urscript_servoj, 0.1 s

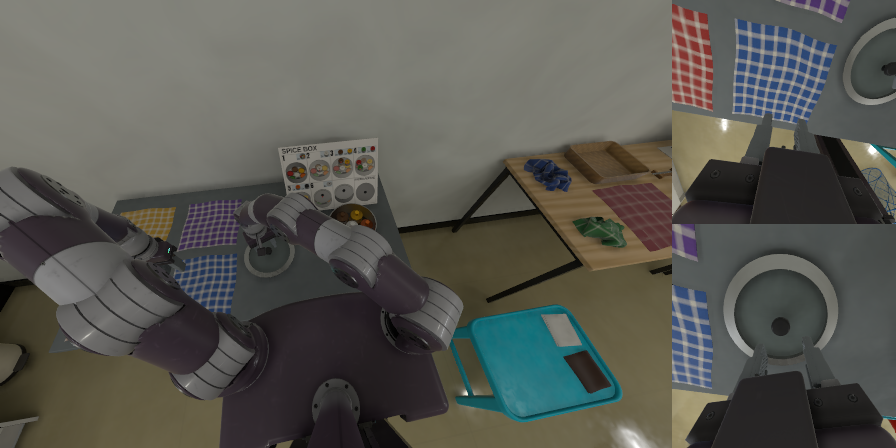R joints -45 69 14 52 0 45 24, 435 189 892, 0 1 -100, 36 -93 -1, 50. L joints 41 29 20 101 0 29 -41, 348 444 1009, -1 0 -100, 0 -100 0, 33. Torso joints 815. Base. Head -10 58. Camera 11 -9 1677, 52 -9 -85, -17 -99 0
servoj([-0.7866, 1.2039, 0.2377, 0.9037, 0.0056, 0.7875, 0.4114]) # right
rq_move(120) # right
servoj([0.7229, 0.5110, 0.3563, 1.7651, -0.0050, 0.5148, -0.7222]) # left
rq_move(166) # left
set_torso([0.815])
set_base([0.000, 0.000, 0.0000])
set_head([-0.1734, 1.0124])

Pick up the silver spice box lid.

servoj([-0.7856, 1.2593, 0.2177, 0.8551, 0.0056, 0.8008, 0.4102]) # right
